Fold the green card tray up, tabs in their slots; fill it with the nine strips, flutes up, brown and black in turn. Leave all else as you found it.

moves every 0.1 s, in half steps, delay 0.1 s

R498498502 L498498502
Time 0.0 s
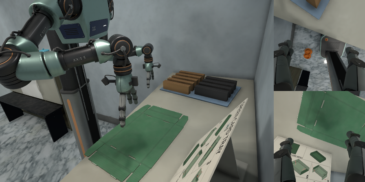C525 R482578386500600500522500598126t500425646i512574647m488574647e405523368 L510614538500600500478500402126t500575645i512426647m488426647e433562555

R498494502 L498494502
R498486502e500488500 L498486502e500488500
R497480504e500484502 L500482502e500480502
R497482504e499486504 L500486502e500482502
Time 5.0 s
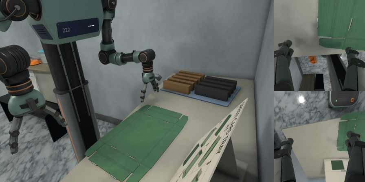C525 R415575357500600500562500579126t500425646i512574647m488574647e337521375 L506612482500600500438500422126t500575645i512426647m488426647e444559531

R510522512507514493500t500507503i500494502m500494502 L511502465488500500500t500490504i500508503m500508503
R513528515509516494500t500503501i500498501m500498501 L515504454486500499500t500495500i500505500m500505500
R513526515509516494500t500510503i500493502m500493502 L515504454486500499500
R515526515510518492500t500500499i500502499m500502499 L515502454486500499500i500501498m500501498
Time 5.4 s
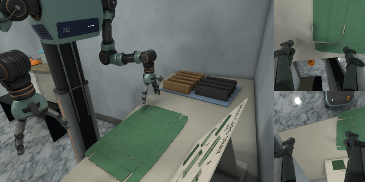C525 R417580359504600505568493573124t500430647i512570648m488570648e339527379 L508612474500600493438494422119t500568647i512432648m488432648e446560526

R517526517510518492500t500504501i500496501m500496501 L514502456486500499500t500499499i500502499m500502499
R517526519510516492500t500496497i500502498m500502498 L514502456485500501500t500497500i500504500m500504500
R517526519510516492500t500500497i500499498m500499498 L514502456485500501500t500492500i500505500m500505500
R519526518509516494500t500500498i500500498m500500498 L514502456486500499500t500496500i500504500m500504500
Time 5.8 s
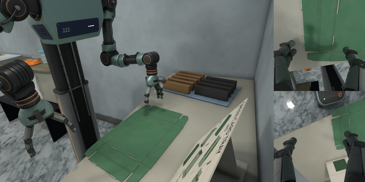C525 R421585362511599512576484563119t500432647i512568648m488568648e340532383 L511613464499599483438486423115t500567646i512435647m488435647e450560522

R521526520512516492500t500503499i500497499m500497499 L515502454486500499500t500494500i500504500m500504500
R521524520512516492500t500503501i500498501m500498501 L515502454485500501500t500494500i500504500m500504500
R518526522510516492500t500510502i500492502m500492502 L514502456485500501500t500492500i500508500m500508500
R522524523510516492500t500501500i500498500m500498500 L514502458485500501500t500494500i500504500m500504500
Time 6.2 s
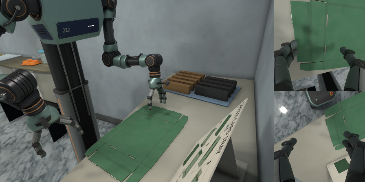C525 R425591366518597518582475552114t500435646i512566647m488566647e342538389 L515614453499596474438479425101t500558646i512440647m488440647e453560517

R522522524509516494500t500507501i500493501m500493501 L514502458485500501500t500493500i500504500m500504500
R524522525511516494500t500497499i500501499m500501499 L515502454485500501500i500504500m500504500
R524524525512516492500t500500499i500500499m500500499 L515502454488500500500t500494500i500508500m500508500
R526522525512516492500t500508501i500493501m500493501 L515502454487500502500t500502500i500503500m500503500
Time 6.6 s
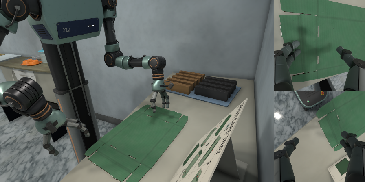C525 R430597371525594523586467540105t500439647i512561648m488561648e345543395 L518615443498593464438471427088t500551646i512446647m488446647e457560513

R524520525510516492500t500503499i500497499m500497499 L514504456487498502500t500494500i500508500m500508500
R526520525510516492500t500500499i500501500m500501500 L514504456487498502500t500498499i500505500m500505500
R527522528512516492500t500504500i500497500m500497500 L514502456485498501500t500492496i500508497m500508497
R527520528511516494500t500500499i500498499m500498499 L514504458485498501500t500493494
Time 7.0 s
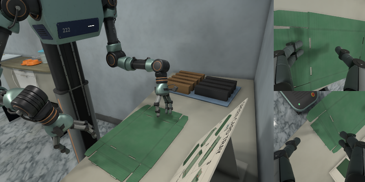C525 R436601376533590527588460527100t500442646i512559647m488559647e348548401 L521616433497590456439464429076t500547646i512454647m488454647e461559508

R529518528511516494500t500502500i500498500m500498500 L514506456487496504500t500493492i500506493m500506493
R529518528511516494500t500511500i500491500m500491500 L515506454487496504500t500495493i500505493m500505493
R529518528512516492500t500501500i500499500m500499500 L515506454487496504500t500496494i500504493m500504493
R529516528510516492500t500506500i500495500m500495500 L513506456487494504500i500504493m500504493
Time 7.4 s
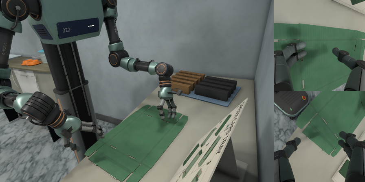C525 R442606381541586530588454513086t500449646i512552647m488552647e352552407 L524617423496585448442456432059t500538637i512463639m488463639e466558504

R531516530511518494500t500497499i500499499m500499499 L511508453487492506500i500504493m500504493
R531514530511518494500t500501500i500497500m500497500 L511510455487492506500t500499499i500505495m500505495
R531514528511516494500t500510500i500491500m500491500 L511508461487492504500t500499498
R531516528511516494500t500502500i500498500m500498500 L506504477t500497496i500502499m500502499
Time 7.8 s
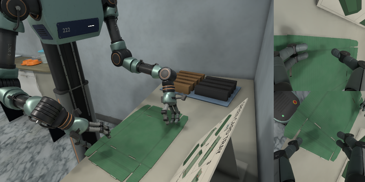C525 R449609387549581532586449498084t500449646i512550647m488550647e356555415 L527619413496580440447447433051t500536634i512468631m488468631e471556499

R533514531511516494500t500507500i500493500m500493500 L501500492t500497496
R533512531511518494500t500497500i500502500m500502500 Lt500498500i500501499m500501499
R533512531511518494500t500499500i500500499m500500499 Lt500495500i500505498m500505498
R535512531511518496500i500501500m500501500 Lt500500501i500501500m500501500
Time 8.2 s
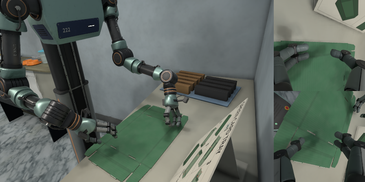C525 R456612392556577532583447483075t500454646i512545647m488545647e361558422 L527620411497579438448446434046t500533631i512470630m488470630e471555498

R535512531513516496500t500502500i500498500m500498500 Lt500497498i500503499m500503499
R535512531513516496500t500504499i500496500m500496500 Lt500501499i500498501m500498501
R531512528511516496500t500502500i500499500m500499500
R519506520507510497500t500505500i500496500m500496500
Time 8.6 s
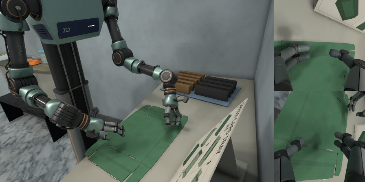C525 R464615399562572532578447468071t500455645i512544647m488544647e367559429 L527620411497579439448446434043t500531630i512471630m488471630e471555498

Rt500499500i500501500m500501500
hold
hold
hold
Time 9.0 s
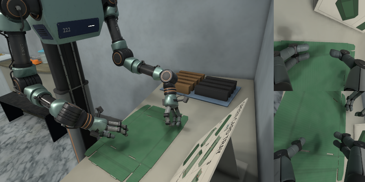C525 R466616400563571531577447465071t500455645i512544647m488544647e367559430 L527620411497579438448446434045t500532630i512470631m488470631e471555498

hold
hold
L497496504
R498498502
L498498502
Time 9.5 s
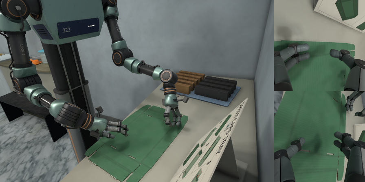C525 R466616400563571531577447465072t500455645i512544647m488544647e367559430 L527620411497579439448446434045t500532630i512470631m488470631e471556499

hold
hold
R500518502 L500518502
R499538504 L500538502
R499536504 L499536504
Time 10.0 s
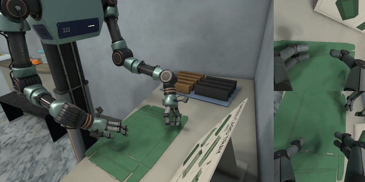C525 R466618400563571532577447465072t500455645i512544647m488544647e368559430 L527622411496579439448446434045t500532630i512470631m488470631e472555498

R498520502 L497520504500500502500
R493512507 L490512508501502504500
R487510514t500495501 L483512517505506507500m500497501
R474508530t500493501 L465512536508510514500
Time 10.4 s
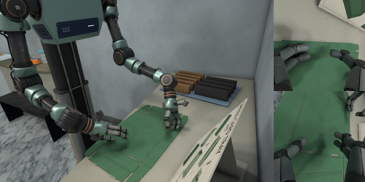C525 R465621401563571532577447465066t500461645i512544647m488544647e368559431 L527625412495579439448446434043t500532630i512470631m488473630e473555498

R461506545t500490501 L451512552511512518500m500495502
R464506542t500488501 L454510548507508516500m500494502
R474500530t500486501 L467506532504504509500m500493502
R483476523t500485501 L481488517501502506500m500492503
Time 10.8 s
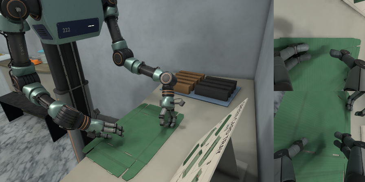C525 R459621407563571531577447465065t500462645i512544647m488544647e362558436 L521625419486582445448447434043t500532630i512470631m488474629e471556501

R483452527502500498500t500485500 L493470503
R468460551505500495500t500494500 L502466488501502506500m500496501
R448486580509500494500t500504500 L502472478503504507500m500501499
R439502598512500492500t500507500 L501482482503504505500m500503499
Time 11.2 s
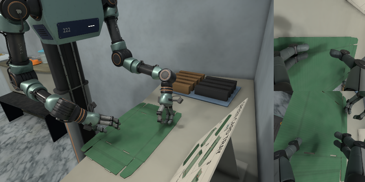C525 R454615416564569533576446464079t500448646i512544647m488544647e353554446 L519621419481583447449446434047t500532630i512470631m488466632e471556500

R444504589510500492500 Lm500503499
R465502556505500493500
R485500524 L498500502
hold
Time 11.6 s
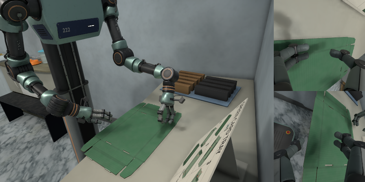C525 R444616431568564536573445460073t500454646i512544647m488544647e347548455 L519619418480583448449446434045t500532630i512470631m488469631e472555499

hold
hold
hold
R500528502 L499520504
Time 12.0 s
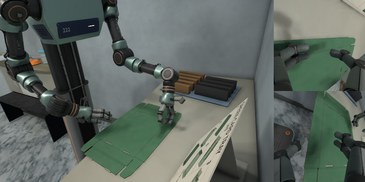C525 R445616431568564537573445460073t500454646i512544647m488544647e347548455 L519620417480583448449446434045t500532630i512470631m488469631e472555499

R502558500500498500500 L504542503
R505568495 L504546501
R512560490 L502534500
R524540480 L497528504
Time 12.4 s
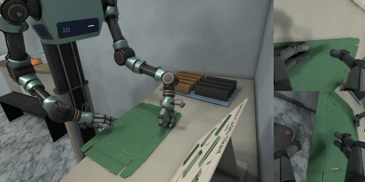C525 R445627430568563538574445461073t500454646i512544647m488544647e352552451 L520626417480583448448446434043t500532630i512470631m488473629e475554498

R536516472 L494524501m500494503
R536500472 Lm500492504
R526490481 Li500498500m500491504
R514470488 L494520501495500505500m500490505
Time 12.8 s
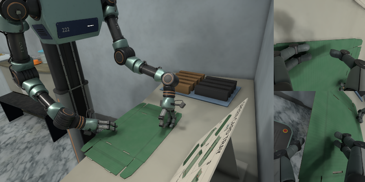C525 R451630426568563538574445461073t500454646i512544647m488544647e358555447 L521626418482584450448448432041t500532630i512471630m488476628e475554497

R509446496 Li500497501m500489506
R511420494 Lm500487506
R518396489 Li500497501m500487506
R526392481t500501500 Lm500486505
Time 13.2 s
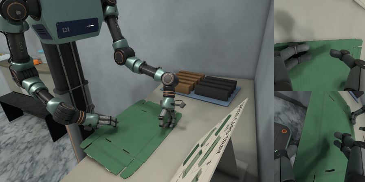C525 R453617424568564537574445461073t500454646i512544647m488544647e355553449 L520626418482585450448448432043t500532630i512470631m488474629e475554497

R535392474 Li500498500m500486505
R545398468t500502500 Lm500485505
R552402463
R559406458 L493524503i500501500m500484504
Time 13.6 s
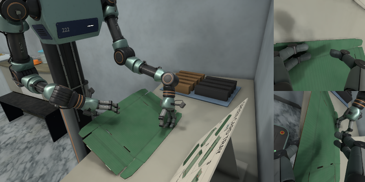C525 R460595419568564537574445461073t500454646i512544647m488544647e360556445 L520626417482585450448448432044t500532630i512468631m488473631e475554497

R561416457 Lm500484504
R542448471 Lm500483504
R516486491t500502500
R483530517 Lm500483504
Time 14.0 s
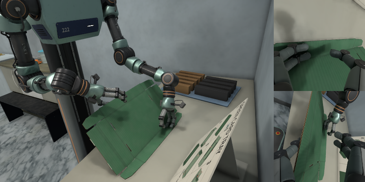C525 R469581412568564537574445461073t500454646i512544647m488544647e368559439 L520626417482585450448449431044t500532630i512469631m488473631e475554497

R459560533t500503500
R452578540 Lm500482504
R454586536
R464592530 L495524505
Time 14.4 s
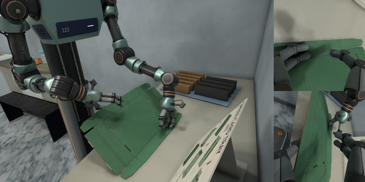C525 R461593419568563537573445461071t500456646i512544647m488544647e358555446 L520626417482585450448449432045t500532630i512469631m488472631e475554497

R469596525t500500499 L495516505
R478596520 L493480507m500482504
R481600517 L488442510493506505500t500501500i500499500m500481503
R485600513t500499500 L484438509487516495500m500488500
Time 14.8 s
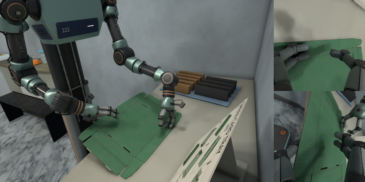C525 R454614423568563538574445461071t500456645i512544647m488544647e355554449 L519623418481584450448448432051t500532630i512469631m488459635e472556499

R486592512t500499501 L476464508482524486500t500502501i500498501m500506498
R488560508 L470488507481530482500m500512498
R493520503 L473496505481530482500t500502503i500497503m500510500
L475498503481530482500t500502503m500505501
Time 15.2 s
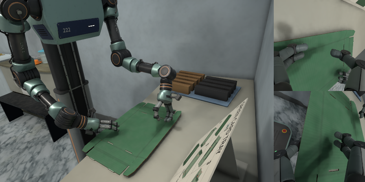C525 R452629425568563538573445461072t500455646i512544647m488544647e358555447 L515616419479580444433447449052t500534631i512467632m488462633e467557503

L477498506483530483500t500503504i500497504m500501503
L475498505483530481500
L475496505483530481500t500502502i500498503m500499503
L475498505483530483500m500499502
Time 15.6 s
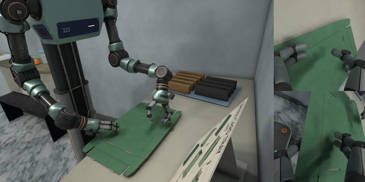C525 R452629425567564537574445461072t500455646i512544647m488544647e358555447 L510616419477576439417452471056t500537635i512464636m488464636e463559506

L475498503483530483500t500501501i500498503m500498503
L475500505483530481500t500501502
L475498503483530481500t500503504i500498504m500497504
L477496504483528483500m500498503
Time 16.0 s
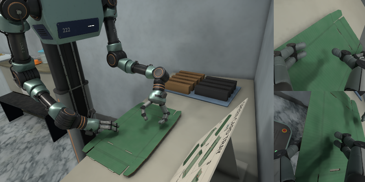C525 R452629425567564538574445461072t500455646i512544647m488544647e358555447 L505616420473572436408462496060t500539637i512461639m488461639e460559508

L475496503483528483500t500502503i500498504m500498504
L475498505483530481500t500502503i500499502m500499502
L475498505483530481500t500501503i500498503m500498503
L477498506483530483500
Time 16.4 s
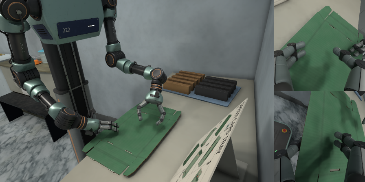C525 R452629425567564538574445461072t500455646i512544647m488544647e358555447 L500615420469568433405476520067t500542642i512459643m488458643e458560509

L477496504483530483500t500503503i500497503m500498503
L477498504483530481500
L475498503483530481500t500504502i500498501m500498501
L475498503483530481500t500502501
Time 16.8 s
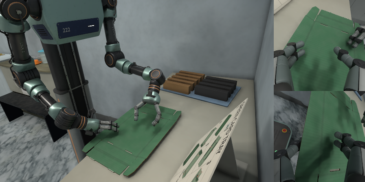C525 R452629425567564538574445461072t500455646i512544647m488544647e358555447 L496615421464565433409490539072t500545645i512455646m488456646e457560510

L475500503483528483500i500499500m500498500
L479518504487524485500
L485538503490516490500
L493550503495508495500
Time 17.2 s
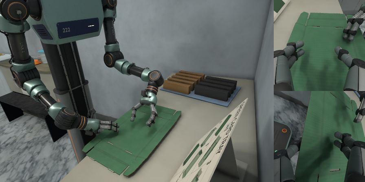C525 R452629425567564537574445461072t500455646i512544647m488544647e358555447 L490617421458562433419507558076t500547646i512455646m488454646e457560510

L497554504
L500548502
L498538502
L499526504
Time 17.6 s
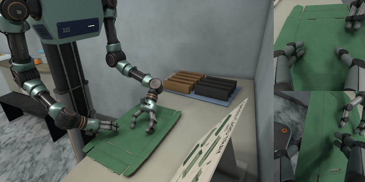C525 R452629425567564537574445461072t500455646i512544647m488544647e358555447 L490626421457560433420509560077t500548645i512455646m488455646e461559508

L497526504503500496500m500499501
Lm500499501
hold
hold
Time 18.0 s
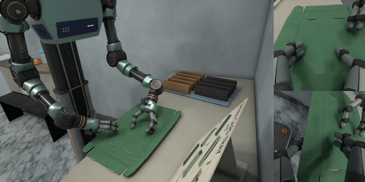C525 R452629426568564537574445461072t500455646i512544647m488544647e358555447 L490626421457560433420509560077t500548645i512455646m488455646e461559508

hold
R505500497 Lt500498501m500498502
R507502495
R507502493 Lt500497501
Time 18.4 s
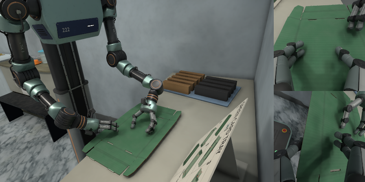C525 R452629425568564537574445461072t500455646i512544647m488544647e358555447 L490626421457560433420509559077t500548645i512455646m488455646e461559508

R505500495 L497528504m500497501
hold
hold
R509486496500498502500 Lm500497501
R513472494500496502500 Lt500497501
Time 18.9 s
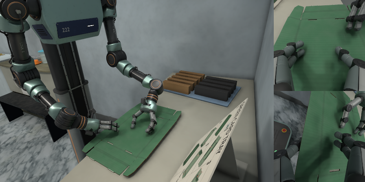C525 R452629425567564537574445461072t500455646i512544647m488544647e358555446 L490626421457560433420509559077t500548645i512455646m488454647e461559508

R513466494500496500500 Lm500497501
R512464492
R512460492t500504500 Lt500497500
R512460490t500506500 Lm500496500
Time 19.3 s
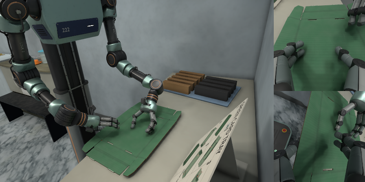C525 R454623424567564538574444463077t500450646i512544647m488544647e358555447 L490626421457560433420509560077t500548646i512455646m488454647e461559508

R519460485t500507500 Lt500496500
R528464479t500509500 Lm500497501
R538470473t500510500 Lt500498501m500498501
R540480471t500511499 Lt500499501m500499501
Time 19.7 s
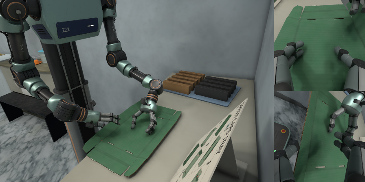C525 R457616422567564539574444463078t500449646i512544647m488544647e359556446 L490626421457560433420509559076t500546645i512454646m488452646e461559508

R542486469t500512499 Lm500500501
R542494469t500514499 Lt500502501m500502501
R542502473t500515500 Lm500503501
R539508475t500515500 Lt500505500m500505500
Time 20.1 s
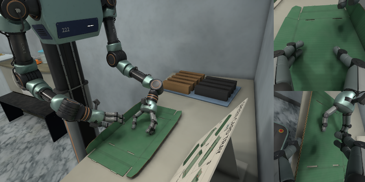C525 R463614418566564539575445463077t500450645i512544647m488544647e365558442 L490626421457560433420509559074t500543646i512454646m488449647e462559508

R535514476t500515500
R530516479t500515500 Lt500507500m500506500
Lt500507501m500507501
R514502490t500515500 Lt500507501m500507501
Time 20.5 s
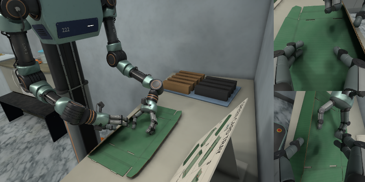C525 R467616415565564540576447462075t500452645i512544647m488544647e369559439 L490626421457560432420509559075t500544645i512454646m488450646e462559507

R500480500 Lt500508501m500508501
R489458504t500508500 Lm500509500
R492446490502504502500t500500499i500499499m500499499 Lt500508500
R506448471504508509500t500498496i500497496m500497496 Lt500508500m500508500
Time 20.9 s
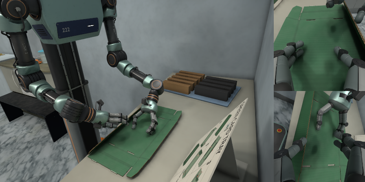C525 R466611415566564539575446462067t500460645i512544647m488544647e366558440 L491626420457560432420509559076t500546646i512454646m488452647e462559507

R528470461507514516500t500501499i500496500m500496500
R548496460510518522500t500505499i500495500m500495500
R558512462514522525500t500501496i500498497m500498497
R560514465514522525500t500504498i500496498m500496498 L490522510t500508500m500508500
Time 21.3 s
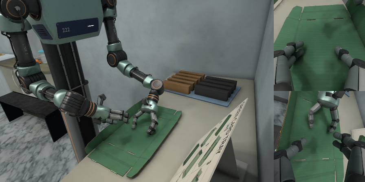C525 R472606407561570536577458451060t500462643i512539645m488539645e376560435 L491626420457560432420509559076t500547645i512454646m488453646e462559507

R560514465513522527500t500497497i500501496m500501496 L493500513503500496500
R558512464513522527500t500500494i500498493m500498493 L493478517503498496500
R555512466511522527500 L474466528t500505500
R553510467512520525500t500501495i500497493m500497493 L454468536498498498500t500496500m500498500
